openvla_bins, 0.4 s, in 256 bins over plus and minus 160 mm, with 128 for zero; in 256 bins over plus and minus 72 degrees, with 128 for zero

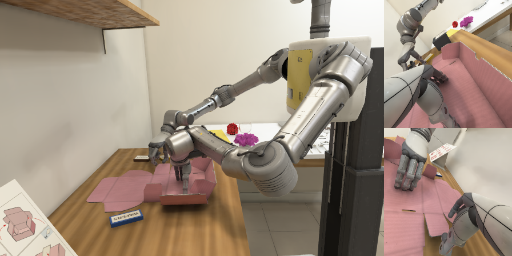R -147 163 1234, -5 99 10, -58 5 -81, 26, tips 15 20 123, 17 77 123, 7 47 80, -11 43 71. L -24 220 1053, 7 96 27, 10 27 -96, 104, tips 9 10 133, 25 -113 135, 6 -115 134, -11 -114 131. Base. Camera 489, -5 -97 -25

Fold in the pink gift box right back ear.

127 115 97 128 128 128 31 128 131 128 128 128 128 128 128 128 128 128 128 128 128 128 128 128 128 227 128 128 128 128 128 128 129 129 129 128 128 128 128 128 128
